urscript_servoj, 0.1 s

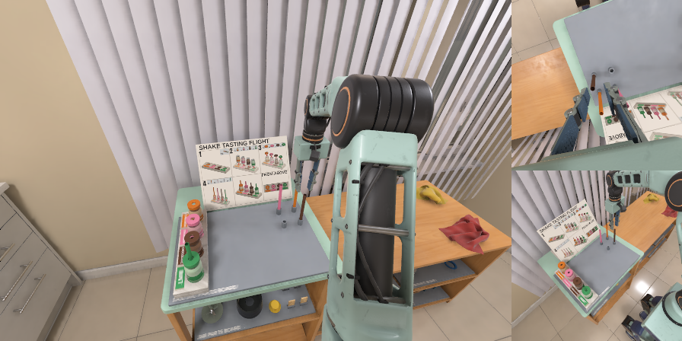R joints 20 33 6 79 -3 69 -13, 568 -152 224, -1 1 -100, 0 100 1, 33. Torso joints 384. Base. Camera 8 120 698, 81 -14 -57, -17 -99 0
servoj([0.3487, 0.5714, 0.1061, 1.3836, -0.0542, 1.1972, -0.2345])
rq_move(193)
set_torso([0.384])
set_base([0.000, 0.000, 0.0000])

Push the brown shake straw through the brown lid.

servoj([0.3582, 0.5945, 0.1013, 1.3651, -0.0579, 1.1853, -0.2476])
